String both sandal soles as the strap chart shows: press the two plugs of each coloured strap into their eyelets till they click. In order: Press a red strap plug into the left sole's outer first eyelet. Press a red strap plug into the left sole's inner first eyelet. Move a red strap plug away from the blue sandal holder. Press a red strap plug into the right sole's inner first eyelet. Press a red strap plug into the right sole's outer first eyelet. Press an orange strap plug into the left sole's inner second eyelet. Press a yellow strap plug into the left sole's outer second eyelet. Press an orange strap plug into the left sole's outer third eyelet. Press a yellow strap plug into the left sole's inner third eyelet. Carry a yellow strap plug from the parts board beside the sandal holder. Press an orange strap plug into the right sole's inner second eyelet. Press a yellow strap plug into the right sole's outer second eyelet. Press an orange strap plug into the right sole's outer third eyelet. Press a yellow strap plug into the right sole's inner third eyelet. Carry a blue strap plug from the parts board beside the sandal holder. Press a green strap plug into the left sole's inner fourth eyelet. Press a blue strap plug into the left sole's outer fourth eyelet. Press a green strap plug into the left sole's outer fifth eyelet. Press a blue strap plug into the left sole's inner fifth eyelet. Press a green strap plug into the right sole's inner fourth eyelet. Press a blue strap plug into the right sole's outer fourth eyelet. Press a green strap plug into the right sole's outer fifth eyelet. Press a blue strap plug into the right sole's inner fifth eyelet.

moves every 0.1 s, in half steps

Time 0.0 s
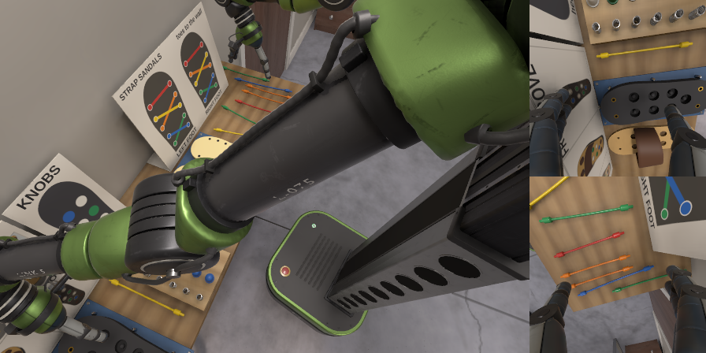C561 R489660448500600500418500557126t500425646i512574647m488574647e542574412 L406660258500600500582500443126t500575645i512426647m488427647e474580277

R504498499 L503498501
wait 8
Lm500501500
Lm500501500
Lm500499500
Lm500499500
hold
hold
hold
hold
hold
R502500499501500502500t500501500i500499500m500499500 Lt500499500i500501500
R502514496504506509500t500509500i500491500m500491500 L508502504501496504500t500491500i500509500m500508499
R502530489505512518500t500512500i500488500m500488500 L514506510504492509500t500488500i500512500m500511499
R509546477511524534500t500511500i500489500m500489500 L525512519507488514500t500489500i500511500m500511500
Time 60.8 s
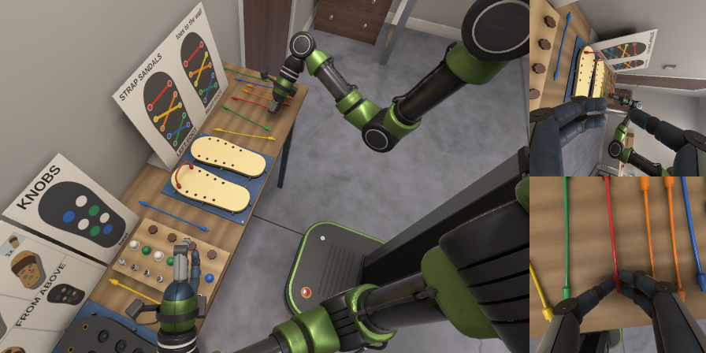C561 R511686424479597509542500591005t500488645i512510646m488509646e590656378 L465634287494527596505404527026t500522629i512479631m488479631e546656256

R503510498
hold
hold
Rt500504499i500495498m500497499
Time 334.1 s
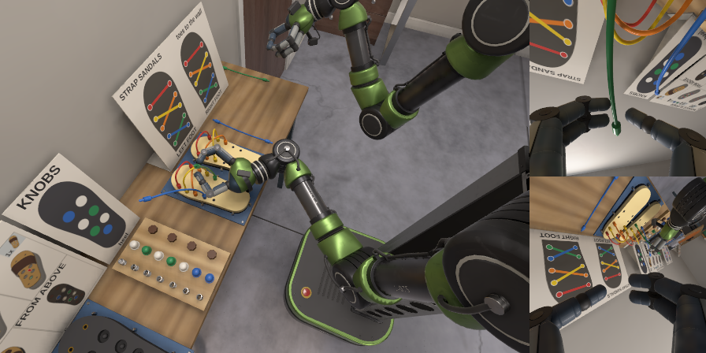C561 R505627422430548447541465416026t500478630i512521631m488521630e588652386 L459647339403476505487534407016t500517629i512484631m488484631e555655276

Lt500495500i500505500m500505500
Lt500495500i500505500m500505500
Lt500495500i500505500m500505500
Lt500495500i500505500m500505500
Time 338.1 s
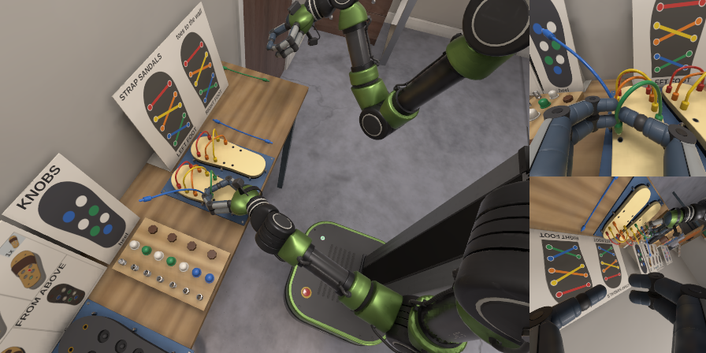C561 R505627422430548447541465416026t500478630i512521631m488521630e588652386 L463672335408523532537518591000t500509630i512492631m488492631e579654251

hold
hold
hold
hold
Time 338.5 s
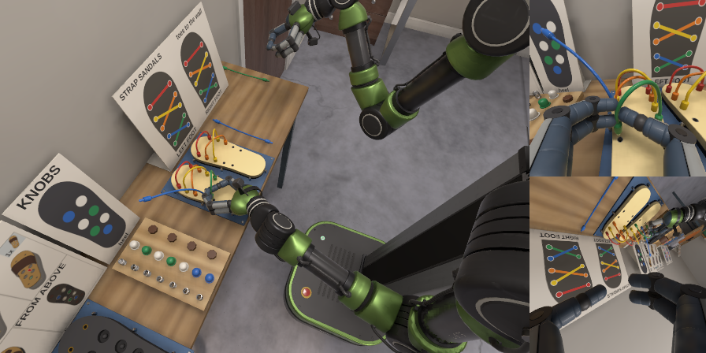C561 R505627422430548447541465416026t500478630i512521631m488521630e588652386 L463672335408523532537518591000t500509630i512492631m488492631e579654251

hold
hold
hold
hold
L505502497
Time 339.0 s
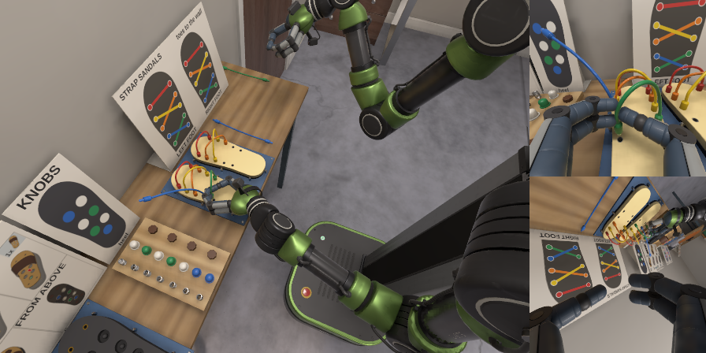C561 R505627422430548447541465416026t500478630i512521631m488521630e588652386 L463672335408523532537518591000t500509630i512492631m488492631e579654251

L509506496
L509510496
L506510498
L500508500
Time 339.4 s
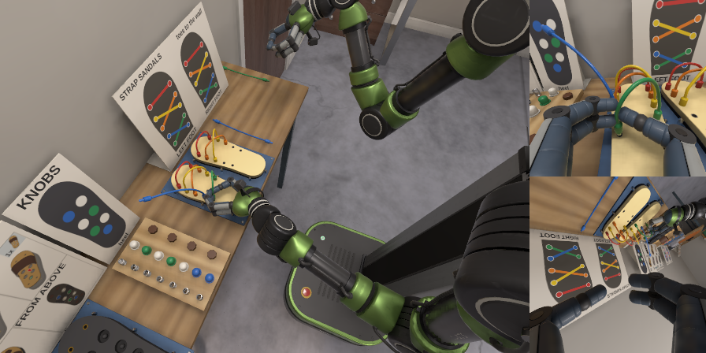C561 R505627422430548447541465416026t500478630i512521631m488521630e588652386 L464674334408523532537518591000t500509630i512492631m488492631e579653250

L498506501
L497506499
L499506498
hold
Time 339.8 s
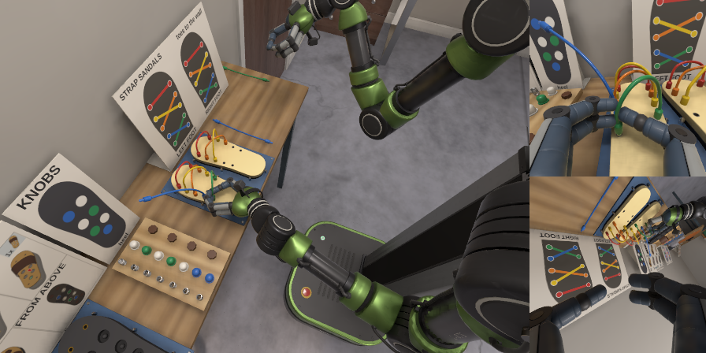C561 R505627422430548447541465416026t500478630i512521631m488521630e588652386 L464675334408523533537518591000t500509630i512492631m488492631e579654250

hold
Lm500504498
Lt500495497i500504498
Lm500505498
Lt500493495i500505497m500506497
L502502499t500490494i500507496m500508496
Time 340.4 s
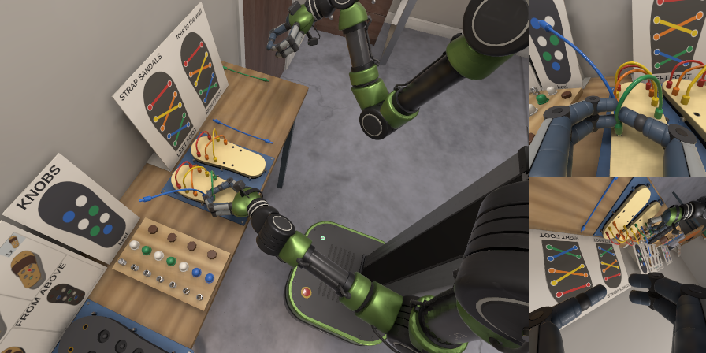C561 R505627422430548447541465416026t500478630i512521631m488521630e588652386 L464675334408523532537518591000t500508630i512493631m488492631e579654251

L500504500t500490493i500508496
L500506500
L502508499
L503512498
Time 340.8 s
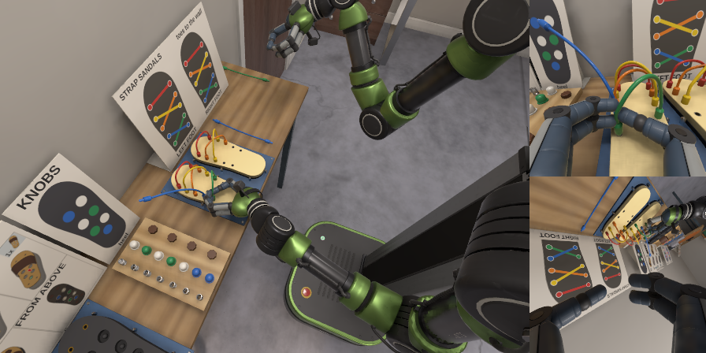C561 R505627422430548447541465416026t500478630i512521631m488521630e588652386 L464675335408523532537518591000t500508629i512493630m488492630e579654251

L503514498
L503516498
L502518499t500491494
L502520499
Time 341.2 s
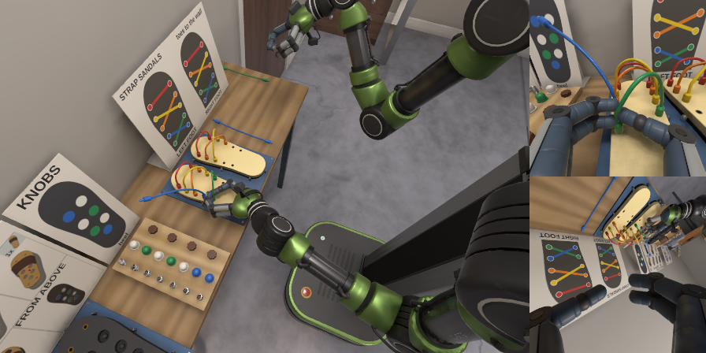C561 R505627422430548447541465416026t500478630i512521631m488521630e588652386 L464676334408523532537518591000t500508629i512493630m488492630e579654251

L502522499
L503524498
L503522501
L504518499
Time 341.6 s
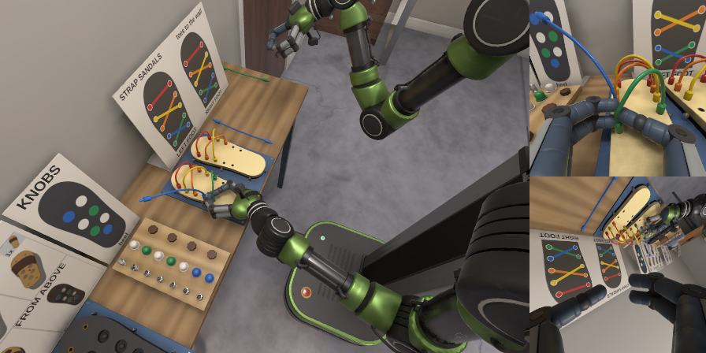C561 R505627422430548447541465416026t500478630i512521631m488521630e588652386 L463678334408522532537518591000t500508629i512493630m488492630e579654251

hold
hold
Rt500496500i500504500m500504500 L504506499i500506497
Rt500493500i500507500m500507500 L504498499t500497496i500502498m500503498
Rt500494500i500506500 L504496499t500507499i500492500m500494500
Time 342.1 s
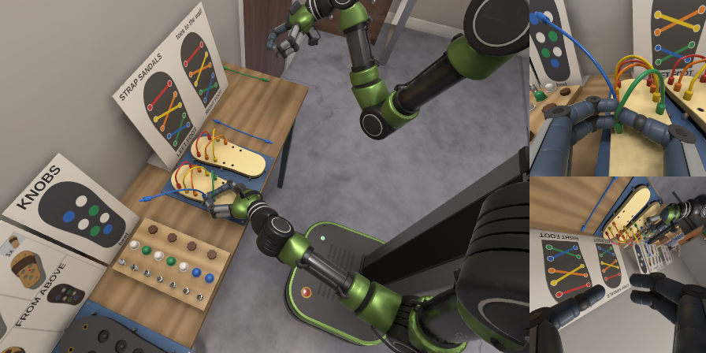C561 R505627422430548447541465416032t500475630i512524631m488524630e588652386 L464677334408523532537518591000t500508629i512493630m488492630e579654251

L506498498t500514500i500486500m500488500
L509498496t500515501i500485501m500486501
R501498494 L516496494t500510501i500489501m500490501
R484500477506500498500 L525494490i500496501m500496501
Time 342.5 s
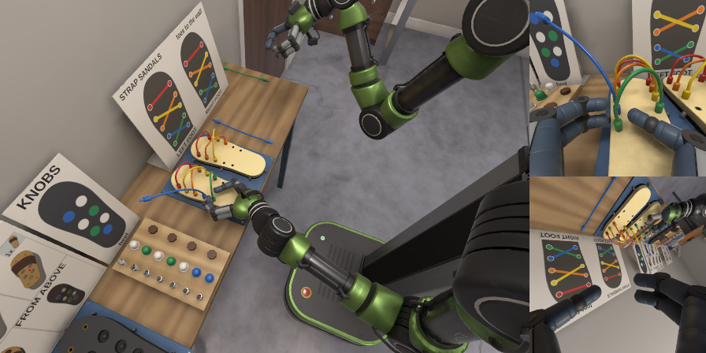C561 R505627422430548447541465416040t500471630i512528631m488528631e588652386 L465677334408523532537518591025t500522629i512479630m488480631e580653250

R463504452512502497500 L537492487m500499500
R434510424520504494500 L548486482
R416516400526506492500 L552478477505500497500
R406520385529506493500 L531466472516500477500
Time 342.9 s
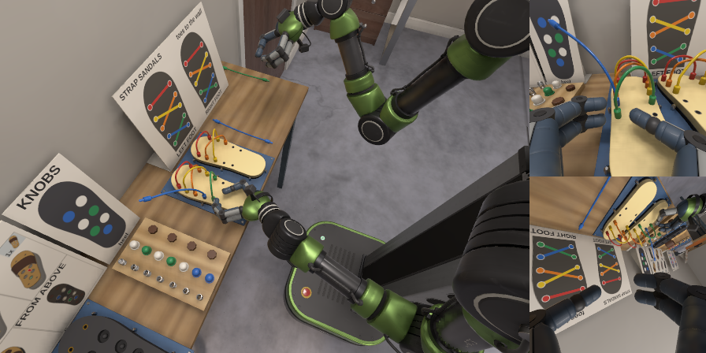C561 R496629412431555453538472412040t500471630i512528631m488528631e586653381 L472675332408524532537517591027t500523629i512478631m488479631e585652245

R406522378532506493500 L502458467532500454500
R409522376534506496500 L468448464544502437500
R412522373533506499500 L449442460550506430500t500499500
R418522372534506501500 L443434451552514431500
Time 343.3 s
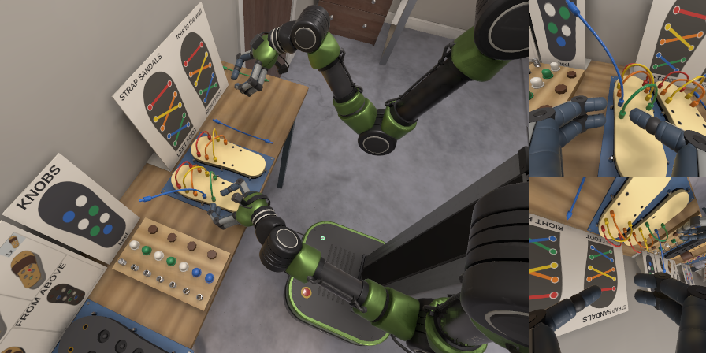C561 R480633392432565467534488407040t500471630i512528631m488528631e583653372 L469668326419543541538485591027t500523629i512479631m488479631e586652251

R422522369534508501500 L447428439556520433500
R422522367536508503500 L452430426555524434500
R424526366536508503500 L455434419555526434500
R427528363538508503500 L457440415553528435500
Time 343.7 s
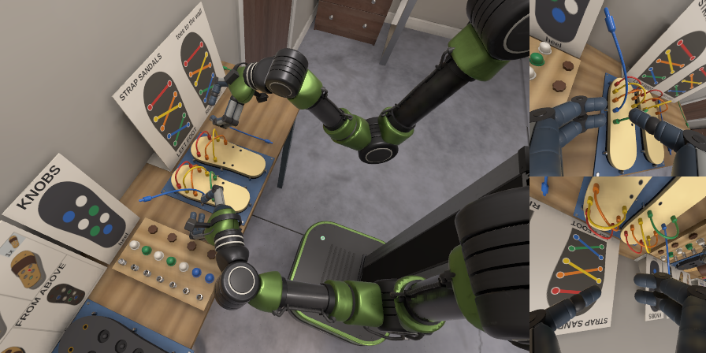C561 R466637370430570484530508405040t500471630i512528631m488528631e578652364 L461657316446553565534443575026t500522629i512479631m488479631e570655262

R430532364538510503500 L459446417552530434500
R436530362541510504500 L459446417552532434500
R439528360541510504500 L457442418552534434500
R444524357542508505500 L456436414550534435500
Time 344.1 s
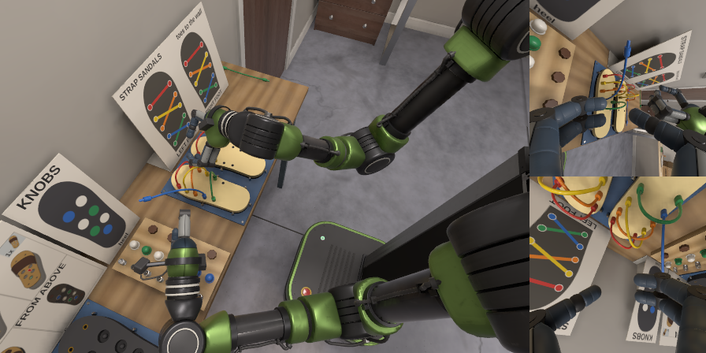C561 R454643347429570505524530408040t500471630i512528631m488528631e570649353 L455647302479543588517413547026t500522629i512479631m488479631e547654259

R452520357543506507500 L458432413550534438500
R460514370540504509500 L465436420544532444500
R469510390536502510500 L473444431538528453500
R475510423524500508500 L483458449529520464500
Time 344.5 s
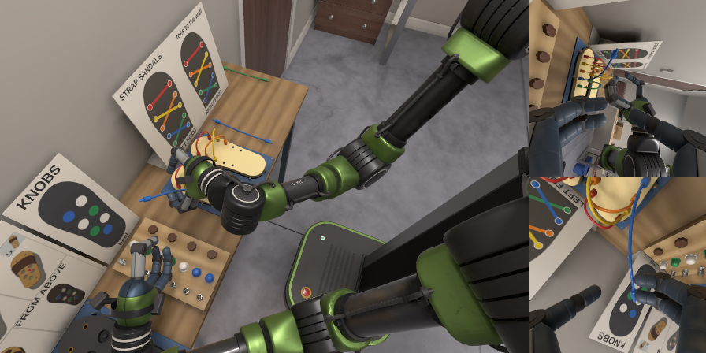C561 R446646324427564523519553417040t500471630i512528631m488528631e562642340 L448636288509520598491402520026t500522629i512479631m488479631e529649253

R479512454516500506500 L491472465521514474500
R487508480 L498484482512508485500
R494504494
hold
